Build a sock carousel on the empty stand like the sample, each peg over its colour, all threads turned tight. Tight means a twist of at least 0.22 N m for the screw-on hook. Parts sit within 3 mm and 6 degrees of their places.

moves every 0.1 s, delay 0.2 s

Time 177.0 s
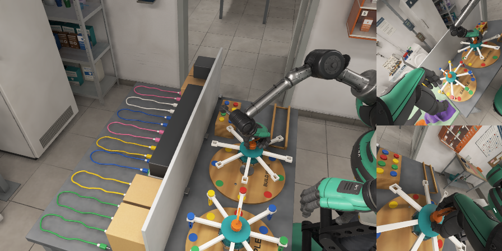C543 R560715446501600503579497562027t518526624i521570626m503566625r487562622l472564610e609634458 L575652334500600500580500440046t515484625i521423626m504423625r488422622l472420609e631665276

R501499500500442501500t498493500i500505500r500511500l501511500e510494534
R501499500500442501500t498496500i500501500m501505500l500508499e511501542
R500498500500442501500e514504547
R500499500501442501500t499500500r500501500l500501500
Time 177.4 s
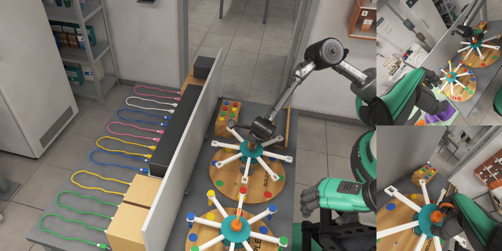C543 R560715445500600503514498599042t517518624i521577626m503574625r487574622l473576610e612631470 L575651333500600500580500439046t515484625i521423626m504423625r488422622l472420609e630665277

R500498500501442502500
R501500500500442501500e530496542
R501500500500442501500
R501500501500442501500e536506543
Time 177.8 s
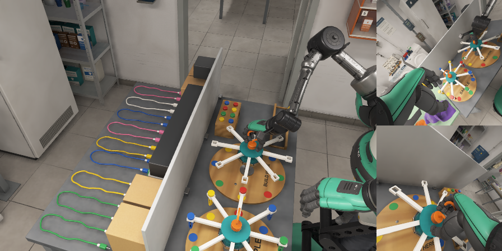C543 R560715445498600501435497576042t516518624i521575626m504575625r487576622l472578609e619631488 L575652334500600500580500439046t515484625i521423626m504423625r488422622l472420609e630665277

R500500502500443501500
R500500502500449501500
R500501502500456500500e523510522
R500501502500460500500
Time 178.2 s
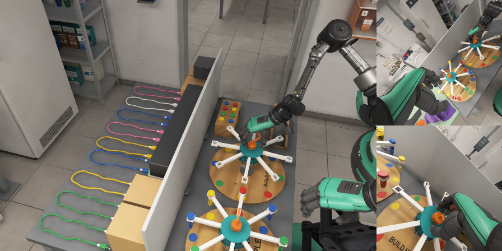C543 R561715445497600499400497504042t516518624i521575626m504575625r487576622l473577609e634633506 L575651334500600500580500440046t515484625i521423626m504423625r488422622l472420609e631665276

R498500502500463500500
R498500502500465500500e504529516
R498500502500466500500e499542517
R499501503500464500500e494551514
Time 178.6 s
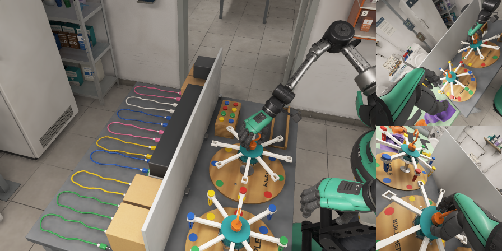C543 R561715444498600498417498445042t516518624i521575626m504575625r487576622l473577609e641641515 L575652333500600500580500440046t515484625i521423626m504423625r488422622l472420609e631665276

R499500503500459500500e488552506
R500501503500454500500e481545497
R499501501500449501500
R499500500500444501500
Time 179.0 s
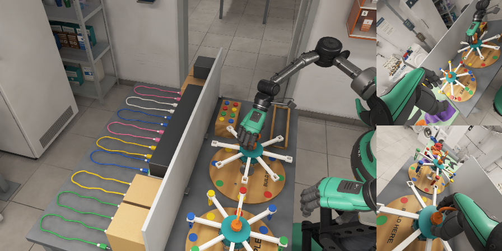C543 R561715445501600497460498408042t516518624i521575626m504575625r487576622l473577609e636661518 L575651334500600500580500440046t515484625i521423626m504423625r488422622l472420609e631665276

R499500499500442500500
R499500499500441500500e455504459
R499501499501441501500e458495455
R499500499501441501500
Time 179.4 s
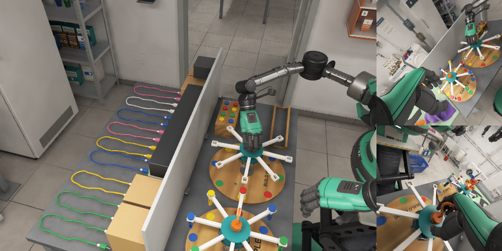C543 R560715446502600497529496404042t516518624i521575626m504575625r487576622l473577609e625667510 L575652334500600500580500440046t515484625i521423626m504423625r488422622l472420609e631665276

R499500500502441501500e469494452
R499499499502441501500e476486454
R500499499502441501500e482470457
R500499499502444501500e489462462
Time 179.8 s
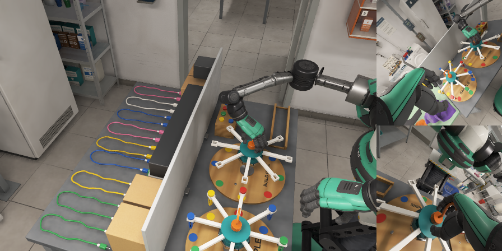C543 R560715445503600498591496458042t516518624i521575626m504575625r487576622l473577609e610666491 L575652334500600500580500440046t515484625i521423626m504423625r488422622l472420609e630665277

R499499501502463501500
R499499501502484501500
hold
hold
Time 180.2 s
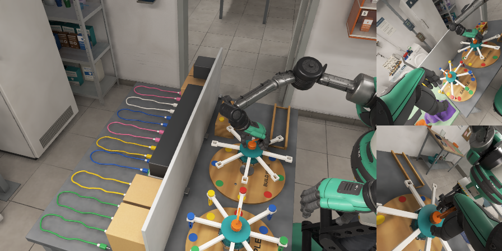C543 R560715445503600501598497520042t516518624i521575626m504575625r487576622l473577609e605655477 L575652333500600500580500440046t515484625i521423626m504423625r488422622l472420609e631665276

hold
R500499500
hold
hold
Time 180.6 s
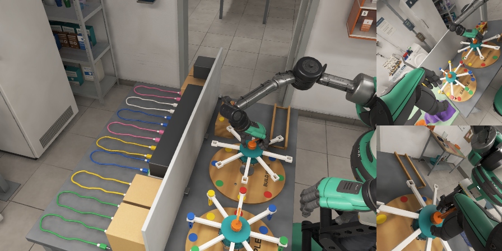C543 R560715446503600502598497521042t516518624i521575626m504575625r487576622l473577609e605655477 L575652334500600500580500440046t515484625i521423626m504423625r488422622l472420609e631665276

R500499501
hold
hold
hold
Rt499505500i500494499m500496500r500495500l500496500
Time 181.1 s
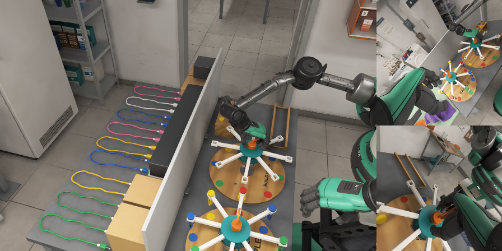C543 R560715446502600502598497521042t516518624i521575626m504575625r487576622l473577609e605655477 L575652334500600500580500440046t515484625i521423626m504423625r488422622l472420609e631665276

hold
Rt500505500i500494500m500496500r500495500l500496500
Rt500504500i500496500m500496500r500495500l500496500
Rt500504500i500496500m500496500r500495500l500496500
Rt500504500i500501500m500496500r500495500l500495500
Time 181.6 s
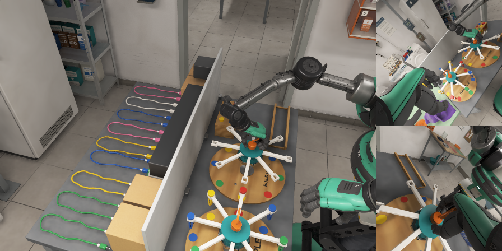C543 R560715446502600502598497521032t515523624i521569625m504571625r487570622l472573609e605655477 L575652334500600500580500440046t515484625i521423626m504423625r488422622l472420609e631665276

Rt500499500i500501500m500496500r500495500l500495500
Rm500496500r500495500l500495500
Rt500506499i500496500m500499500r500498500
Rt502519495i500490498m500496498
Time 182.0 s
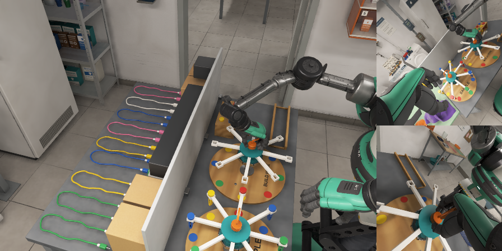C543 R560715446502600502598497521029t515524624i521570625m504567625r487564622l472567610e605655477 L575652333500600500580500440046t515484625i521423626m504423625r488422622l472420609e631665276

Rt503529490i499485496m500494497
Rt502526491i499487496m500493497
R501500500500511500500t502522493l500499500e500499502
R501502500500532500500r500499500
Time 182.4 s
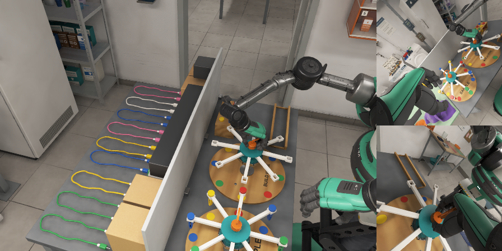C543 R560715446503600502598497521024t515528624i521568625m504567625r487563622l472565610e605655477 L575652334500600500580500440046t515484625i521423626m504423625r488422622l472420609e631665276

R501503500500550500500t502525491i500485495m501491497e508505524
R501502500499558500500t502529490i500484495
R501502500499559500500t503532488i499482495m500490497e521498542
R501502499499559500500
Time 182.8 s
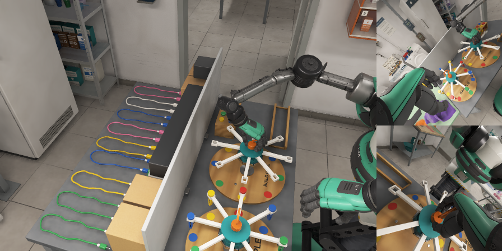C543 R560715446503600501596498472024t515528624i522567625m504567625r487562622l472564609e606656481 L575651333500600500580500439046t515484625i521423626m504423625r488422622l472420609e631665276

R501502499499559500500e533503549
R501502499499559500500t503531488i499482494
R501502499499559500500e542493541 Le498502500
R501501498499559500500
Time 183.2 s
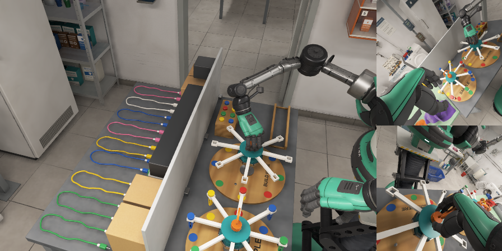C543 R560715446502600499543498410024t515528624i521567625m503567625r487562622l472564609e617655500 L575652334500600500580500439046t515484625i521423626m504423625r488422622l472420609e631665276

R501501498499557500500e539475522
R501501498499552500500
R500501497499547501500e522459497
R500501496499537501500
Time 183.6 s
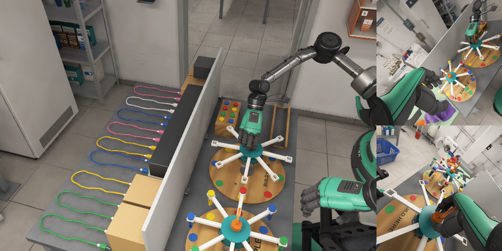C543 R561715446501600498464498407023t514528624i522566625m503567625r487562622l472564609e634650513 L575652334500600500580500440046t515484625i521423626m504423625r488422622l472420609e630665277

R500501496500527500500
R500502496500521500500
R500502497500520500500t507532487m501489496
R501502498500520500500e499467471
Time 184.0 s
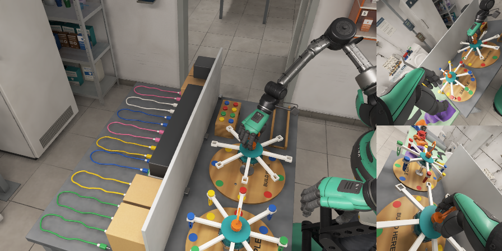C543 R561715445499600497424498435023t512528624i522566625m503567625r487562622l472564609e640634510 L575651334500600500580500439046t515484625i521423626m504423625r488422622l472420609e630666277

R501502498500521499500e498481481
R501502498500523499500e497492490
R501502498500525500500t509531488e496502499
R500502498500527500500e493512507
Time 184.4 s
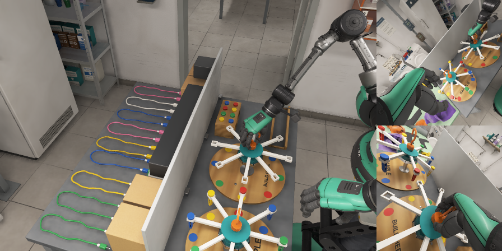C543 R561715445498600498408498461023t512528624i522566625m504568625r487562622l472564609e640621500 L575651334500600500580500440046t515484625i521423626m504423625r488422622l472420609e630665277

R500501498500528500500e489517508
R500502498500537500500e480521504
R500502498500549500500
R500502498500556499500
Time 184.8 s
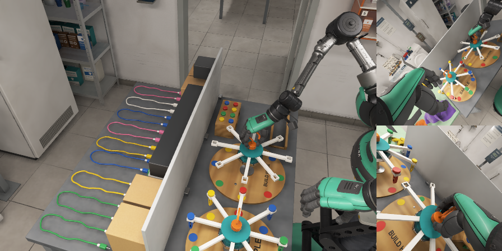C543 R561715445497600498400497499023t513529624i522566625m504568625r487562622l472564609e638624501 L575651334500600500580500440046t515484625i521423626m504423625r488422622l472420609e630665276

R500502498500558499500
R500502498500559499500e465504456
R500502499500559499500
R500502499500559498500
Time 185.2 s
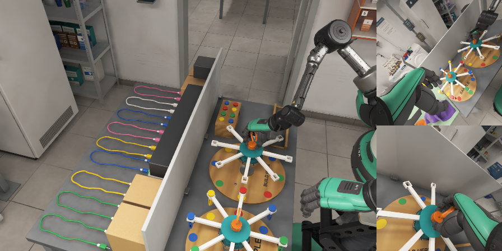C543 R560715445497600500429497571023t515529624i522567625m504567625r487562622l472564609e625627491 L575652333500600500580500440046t515484625i521423626m504423625r488422622l472420609e630665276

R501503500500559498500
R501503500500558498500
R500503500500558498500
R501503500500553499500e485521483
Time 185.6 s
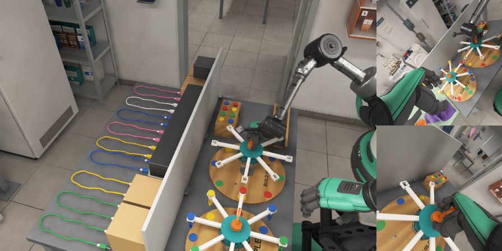C543 R560715446498600502505498600023t517529624i522567625m504567625r487562622l472564609e613632477 L575652333500600500580500440046t515484625i521423626m504423625r488422622l472420609e630665276

R502504500500545498500e494499470
R502504499500539498500e502482455
R501503499500526500500e503484462
Rt500531487m501491497
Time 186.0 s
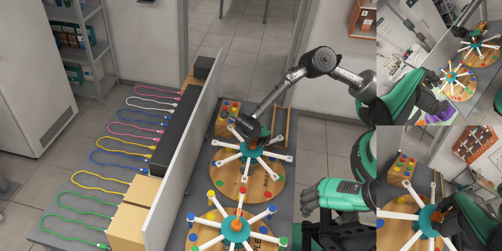C543 R560715446502600503569497572023t519528624i522567625m504566625r487562622l472564609e608638468 L575652334500600500580500440046t515484625i521423626m504423625r488422622l472420609e630666277

R501503499499502500500
hold
R501503499
hold
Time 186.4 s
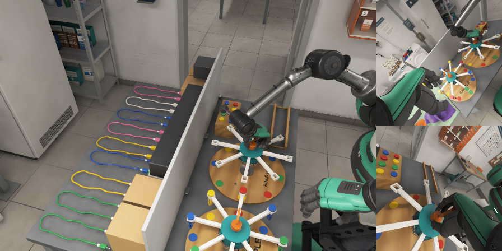C543 R560715446501600503580498560023t519529624i522567625m504566625r487562622l472564609e609634458 L575652334500600500580500439046t515484625i521423626m504423625r488422622l472420609e630666277

Rt499530488i498481494
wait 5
Rt498530488
hold
Rt498520493i499487496m500494498
R502501499t500505499i500497500m500498500
R502500499t500499500i500501500m500501500r500501500l500501500
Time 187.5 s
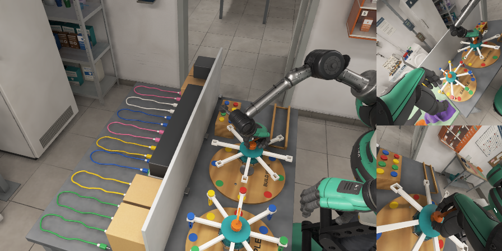C543 R560715446501600503580497560024t518528624i521568625m504566625r487562622l472564609e609634458 L575652334500600500580500440046t515484625i521423626m504423625r488422622l472420609e630666277

R501500498t500499500i500502500r500502500l500502500
R501500499500493500500t500499500i500502500m500502500r500503500l500503500
R502500499500472500500t500499500i500502500m500503500r500503500l500503500e503496513
R502500500500452500500t499493500i500506500m500507500r500509500l500509500e505497530
R501499500500443500500t497491500r500511500l500511500e508496535
R500498500500442501500t497494500i500503500e511496537
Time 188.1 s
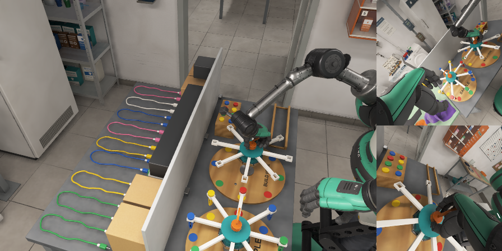C543 R560715446501600503570497572030t519525624i521571626m504569625r487564622l472567610e610633460 L575652333500600500580500440046t515484625i521423626m504423625r488422622l472420609e630666277

R500499499500442501500e512503545
R500499499500442501500e516503547
R500499500500442502500t499501500
R501499500501442502500
